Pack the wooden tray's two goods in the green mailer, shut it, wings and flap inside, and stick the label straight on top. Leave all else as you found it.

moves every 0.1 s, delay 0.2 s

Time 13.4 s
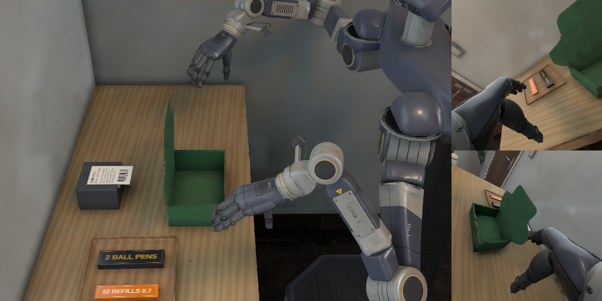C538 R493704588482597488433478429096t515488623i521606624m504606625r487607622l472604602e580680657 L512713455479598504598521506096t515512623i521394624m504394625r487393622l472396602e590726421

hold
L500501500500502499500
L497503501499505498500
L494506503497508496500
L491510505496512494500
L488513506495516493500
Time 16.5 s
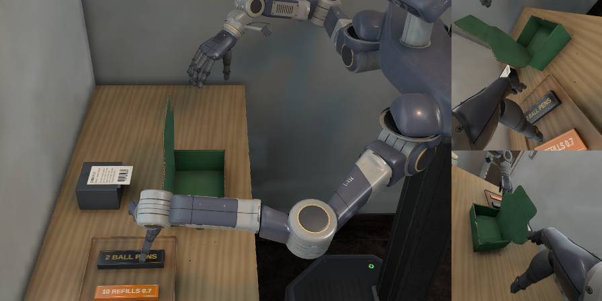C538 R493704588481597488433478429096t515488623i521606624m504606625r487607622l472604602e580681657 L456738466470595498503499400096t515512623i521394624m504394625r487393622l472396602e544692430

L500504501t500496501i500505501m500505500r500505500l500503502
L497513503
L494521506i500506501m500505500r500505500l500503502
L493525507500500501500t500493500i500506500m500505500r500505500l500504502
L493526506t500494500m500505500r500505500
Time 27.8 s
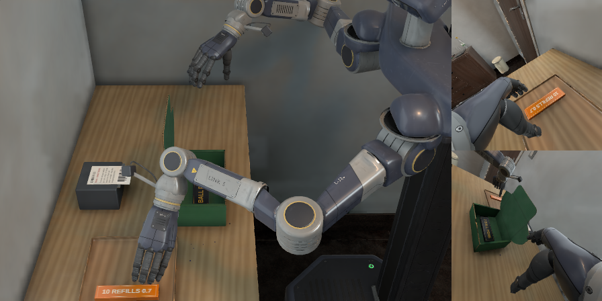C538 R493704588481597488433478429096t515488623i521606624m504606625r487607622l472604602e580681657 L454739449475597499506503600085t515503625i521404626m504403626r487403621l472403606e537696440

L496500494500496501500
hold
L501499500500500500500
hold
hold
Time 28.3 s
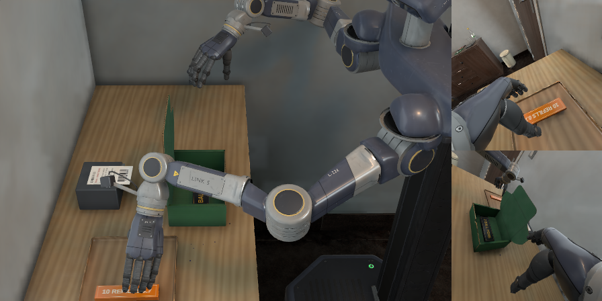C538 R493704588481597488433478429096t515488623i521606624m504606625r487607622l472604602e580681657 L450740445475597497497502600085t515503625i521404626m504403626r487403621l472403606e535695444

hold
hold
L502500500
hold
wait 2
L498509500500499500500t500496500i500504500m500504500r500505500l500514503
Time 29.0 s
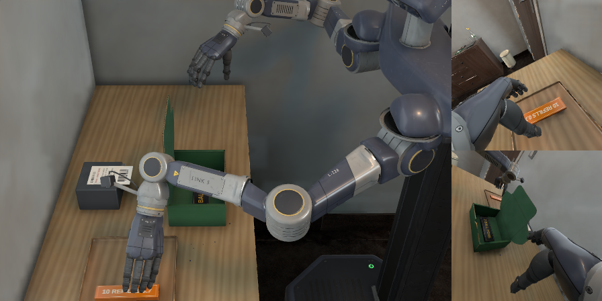C538 R493704588481597488433478429096t515488623i521606624m504606625r487607622l472604602e580681657 L450740445475597497497502600085t515503625i521404626m504403626r487403621l472403606e535695444

L495518499
L494523499500499500500t500496500i500504500m500504500r500505500l500512502
L494523499t500496500i500504500m500505500r500505500l500508501
L495522499t500496500i500504500r500505500l500507501
L496519499t500496500i500504500m500505500r500505500l500506500
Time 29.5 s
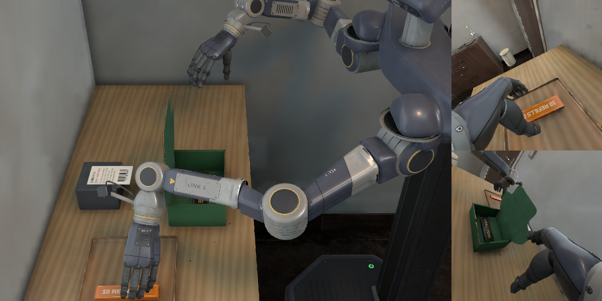C538 R493704588481597488433478429096t515488623i521606624m504606625r487607622l472604602e580681657 L447751445476597497495502600073t515497625i521410626m504409626r488410621l472420609e534699449

L497516499t500496500i500504500m500505500r500505500l500505500
L497513499t500496500i500504500m500505500r500505500l500504500
L499507499t500496500i500504500m500505500r500505500l500505500
L501502500t500496500i500504500m500505500r500505500l500505500
Lt500496500i500504500m500505500r500505500l500505500
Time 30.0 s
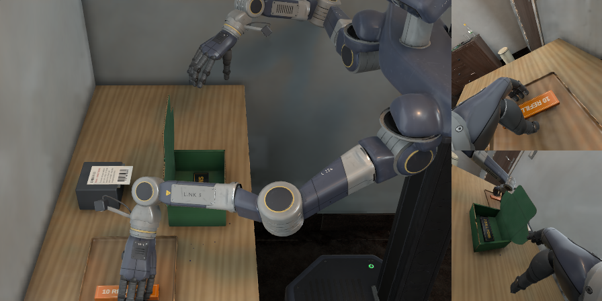C538 R493704588481597488433478429096t515488623i521606624m504606625r487607622l472604602e580681657 L445758444476597497495502600062t515492625i521415626m504416626r488417621l472427609e532701453

Lt500496500i500505500m500506500r500505500l500505500
Lt500495500i500505500m500506500r500505500l501505500
L501499499500499500500t500495500i500505500m500506500r500505500l501506500
Lt500495500i500505500m500506500r500505500l500505500
Lt500495500i500506500m500506500r500505500l500505500
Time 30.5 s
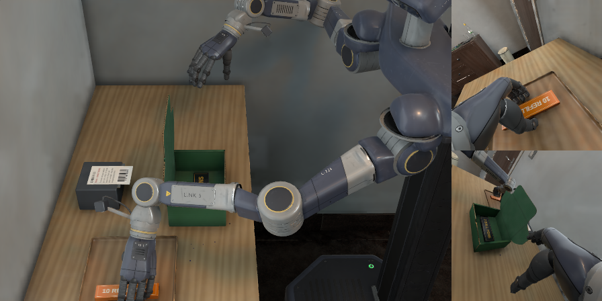C538 R493704588481597488433478429096t515488623i521606624m504606625r487607622l472604602e580681657 L445758444476597496495502600047t515486625i521422626m504425626r488425621l473435609e532701453

Lt500495500i500506500m500506500r500505500l500505500
Lt500494500i500506500m500506500r500505500l500502500
Lt500499500i500506500m500506500r500505500l500499500
Li500506500m500503500r500505500
Lt500494499i500502499m500502499r500505500l500496500
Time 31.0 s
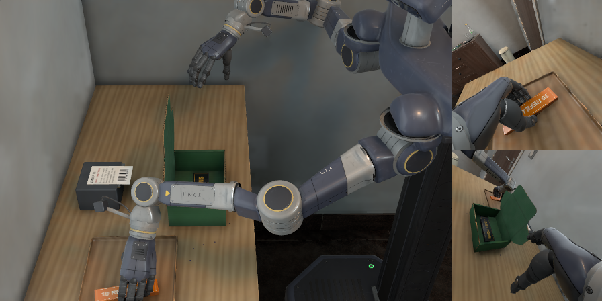C538 R493704588481597488433478429096t515488623i521606624m504606625r487607622l472604602e580681657 L445758444476597496494502600034t515481625i521430626m504433626r488433621l472440609e532701454

Lt501485498i500503499m500502499
L502500500t501478495i500506498m500503498
Li500509498m500505498r500502499
Lt500480495i499511497m500507497r500503499l500502500
L501498500t500482496r500504499
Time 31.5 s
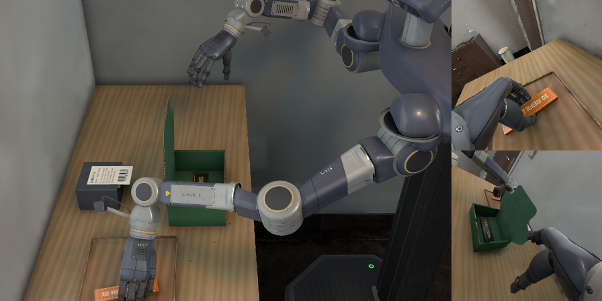C538 R493704588481597488433478429096t515488623i521606624m504606625r487607622l472604602e580681657 L445758444476597496494502600031t516478624i521431626m504433626r487436622l472436609e532701453

L502487501e500492497
L505474504500501501500t500481496m500507498e500489490
L511466508500503501500e503489483
L518465513500506500500
L526471520500511500500
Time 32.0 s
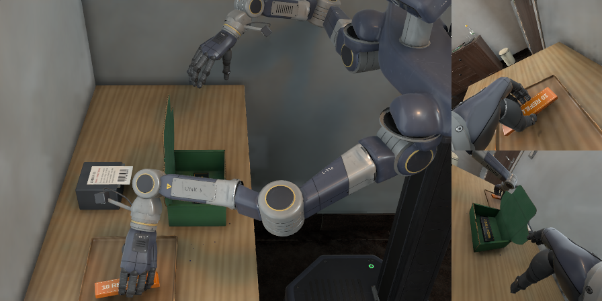C538 R493704588482597488433478429096t515488623i521606624m504606625r487607622l472604602e580681657 L448747447475597497497503600030t516478625i520431625m504434626r487437622l472438609e533698448

L533480525500516500500
L538486527500518499500e519504473
L539488528500518499500e517501477
L538490528500518499500
L537490529501519499500
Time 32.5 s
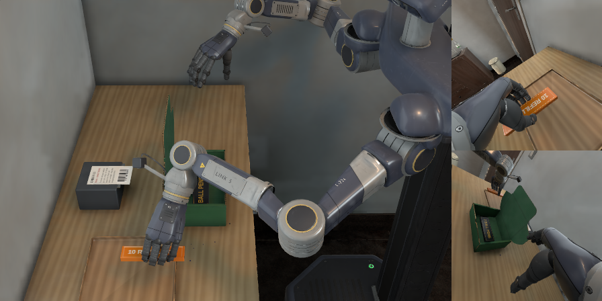C538 R493704588481597488433478429096t515488623i521606624m504606625r487607622l472604602e580681657 L465738460475597503524503597030t516478625i520431625m504434626r487437622l472438609e543698433

L535491529501519499500
L533491529500519500500e509500491
L528493530500518500500t499481495i500510498l500499500e505498494
L522494531501518499500e501497498
L516495532501519499500
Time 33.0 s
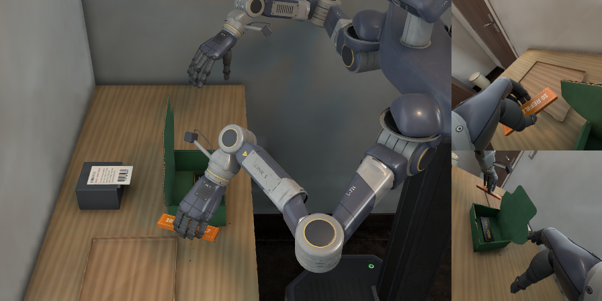C538 R493704588481597488433478429096t515488623i521606624m504606625r487607622l472604602e580681657 L484733478478597512558503581030t516478625i520431625m504434626r487437622l472438609e549699427

L512497532500519500500
L507499533500518500500
L502500534500518500500e491498509
L499500535501518500500e490497510
L497501535501518500500e490498511
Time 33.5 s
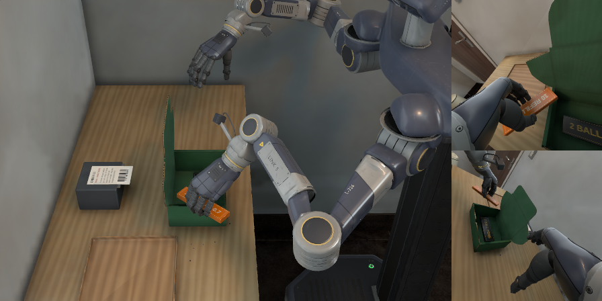C538 R493704588481597488433478429096t515488623i521606624m504606625r487607622l472604602e580681657 L488732497484597519583503556030t516478625i520432626m504434626r487437622l472437609e546699429

L496501535500518500500e490499511
L497501534500518500500e490499512
L497501534500518500500e490498512
L497501534501518500500t498481496r501504499
L497500532501517501500
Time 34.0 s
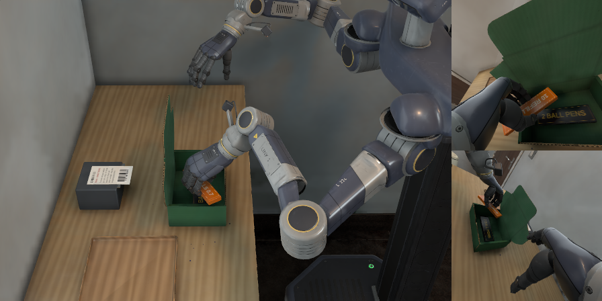C538 R493704588481597488433478429096t515488623i521606624m504606625r487607622l472604602e580681657 L486733514491597523596502528030t516478625i520432626m504434626r487437622l472437609e541697436

L498500528501515501500
L498500522500511500500
L499500515500508500500
L500500507e498497502
hold
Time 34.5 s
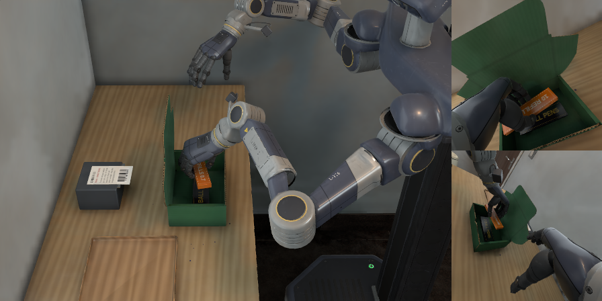C538 R493704588481597488433478429096t515488623i521606624m504606625r487607622l472604602e580681657 L484733529497597524600502503031t515479625i521432626m504434626r488437622l472437609e537698442

L501499499
hold
L501500500500501500500
L501506499500505500500
L501513499501509500500
L501524498501509500500
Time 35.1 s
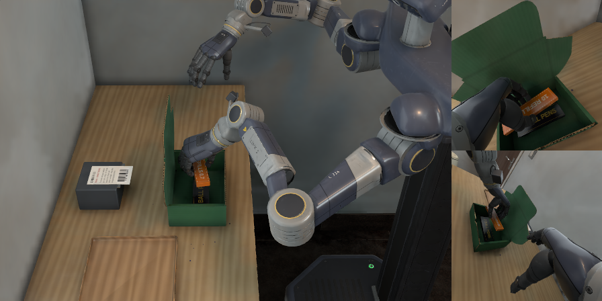C538 R493704588481597487433478429096t515488623i521606624m504606625r487607622l472604602e580681657 L484734529498597525600503499031t515479625i521432626m504434626r488437622l472437609e537697442

L501533498500507500500
L502533499500505500500e507515498
L501527500e505511499
L501519499
L501513499
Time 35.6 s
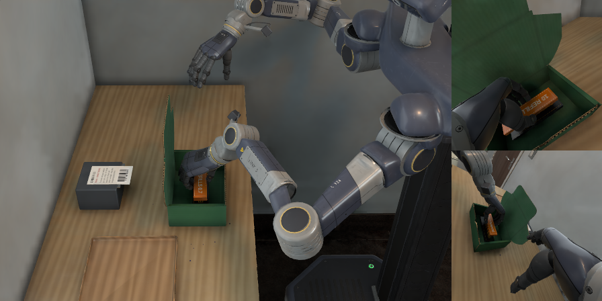C538 R493704588481597488433478429096t515488623i521606624m504606625r487607622l472604602e580681657 L484750529501597525599502487031t515479625i521432626m504434626r488437622l472437609e541705439

L501507499
hold
hold
R499499497500495502500t500504501i500496501m500496500r500496500l500497502 L501499500t500485497i500507499m501504499r500503499
R497499495501491503500m500495500r500495500 L501498500t500495499i500502499m500501499r500501500
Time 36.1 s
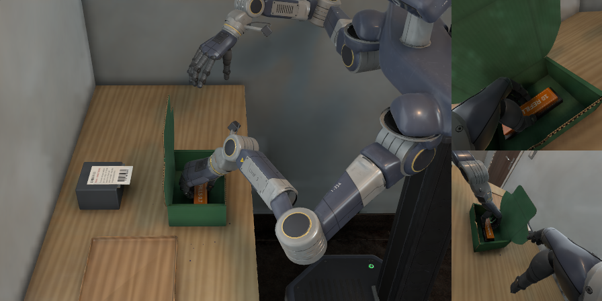C538 R493704588481597488433478429096t515488623i521606624m504606625r487607622l472604602e580681657 L485754529501597525599502487031t515479625i521432626m504434626r488437622l472437609e542708440

R495499494502489504500i500494501m500495500r500495500l500497502 L501497499500500501500t500501500i500499500m500499500r500499500l500499500
R494499494502487505500t500506500i500494500m500495500r500495500l500496502 L502495499500501501500t500502500i500498500m500498500r500498500l500497500
R494499493502486505500m500495500r500495500 L504488499499503501500t500503500i500497500m500497500r500496500l500496500
R494498493502487505500t500505501i500499500m500499500l500497501e486504495 L506477498499506503500t500504500i500496500m500496500r500496500l500495500
R494498493502487505500t500512501i500495501m500496500 L508465497498510504500t500509500i500489500m500487500r500486500l499482500e499479489
